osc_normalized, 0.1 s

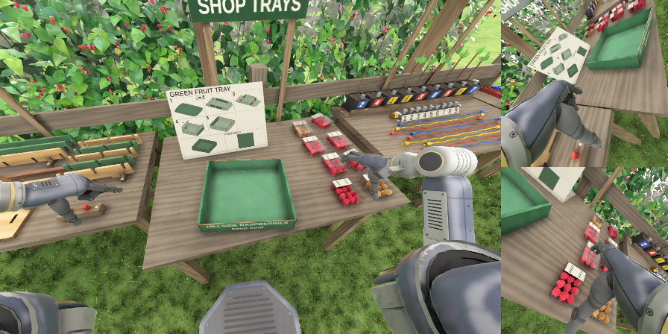R 420 -408 115, 0 0 -100, 99 13 0, 96, tips 15 -37 106, 21 130 107, 4 130 108, -12 131 105, -31 125 83. L 377 388 163, 10 -10 -99, -70 70 -14, 72, tips 15 12 123, 15 -105 124, 6 -44 75, -10 -40 67, -22 -39 60. Base. Head -6 49. Camera 110 -7 579, 66 -7 -75, -10 -100 0

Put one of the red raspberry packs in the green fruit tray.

[0.000, 0.002, -0.115, 0.000, 0.000, 0.000, -1.00, 0.004, 0.030, 0.034, -0.001, -0.032, 0.032, 0.000, -0.032, 0.032, 0.001, -0.039, 0.032, 0.005, -0.024, 0.030, 0.000, 0.000, 0.000, 0.000, 0.000, 0.000, -0.50, 0.000, 0.000, 0.000, 0.000, 0.000, 0.000, 0.000, 0.000, 0.000, 0.000, 0.000, 0.000, 0.000, 0.000, 0.000, 0.000, 0.000, 0.000, 0.000, 0.000]
